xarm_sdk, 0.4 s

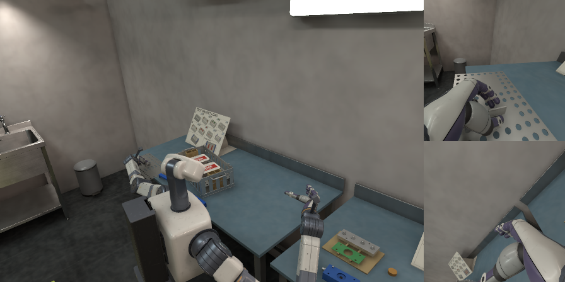R 534 -133 264, 3 100 6, 99 -3 -13, 96, tips 15 -12 123, 21 106 124, 4 106 125, -13 107 122, -28 104 102. L 167 1002 25, 69 17 -71, 13 -99 -11, 22, tips 15 -28 125, 23 -66 125, 6 -65 125, -10 -40 66, -22 -39 59. Base. Camera -250 -949 1013, 40 82 -41, 88 -47 -9
right.set_servo_cartesian([533.6, -132.6, 263.6, -66.3, -81.7, -25.5])
right.set_gripper_position(850)
right.move_thumb(14.9, -12.1, 123.1)
right.move_index(21.1, 105.7, 124.2)
right.move_middle(3.9, 106.3, 125.3)
right.move_ring(-12.5, 106.7, 121.6)
right.move_little(-28.1, 104.4, 102.2)
left.set_servo_cartesian([166.9, 1002.2, 24.7, -171.5, -44.5, 1.7])
left.set_gripper_position(195)
left.move_thumb(14.9, -28.4, 124.6)
left.move_index(23.3, -65.6, 124.9)
left.move_middle(6.3, -65.4, 125.1)
left.move_ring(-9.8, -40.0, 65.7)
left.move_little(-21.6, -39.0, 59.4)
base.move(0.0, 0.0, 0.0)

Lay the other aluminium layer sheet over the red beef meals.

right.set_servo_cartesian([533.6, -132.6, 263.6, -66.5, -81.7, -25.3])
left.set_servo_cartesian([167.0, 1002.2, 25.2, -171.5, -44.5, 1.7])
left.set_gripper_position(48)
left.move_thumb(15.0, -37.9, 124.7)
left.move_index(23.3, -57.3, 125.8)
left.move_middle(6.3, -56.2, 125.9)
left.move_ring(-9.7, -40.0, 64.9)
left.move_little(-21.4, -39.0, 59.5)
